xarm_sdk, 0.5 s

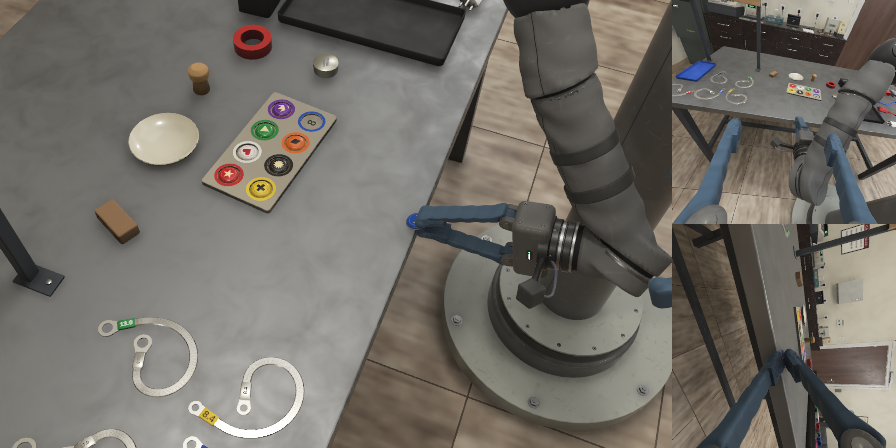R 473 -70 10, 47 -85 -23, 11 -20 97, 3. L 430 184 232, 41 -79 -46, -88 -47 1, 124. Camera 920 270 776, -37 -44 -82, -77 63 1
right.set_servo_cartesian([472.6, -69.5, 10.1, 103.4, -0.1, 29.2])
right.set_gripper_position(19)
left.set_servo_cartesian([429.7, 184.1, 232.2, 179.3, -62.7, -61.6])
left.set_gripper_position(850)

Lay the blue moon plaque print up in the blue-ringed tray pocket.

right.set_servo_cartesian([478.3, -90.3, 35.2, 111.5, 1.0, 30.6])
right.set_gripper_position(2)
left.set_servo_cartesian([429.7, 184.0, 232.2, 179.3, -62.7, -61.6])
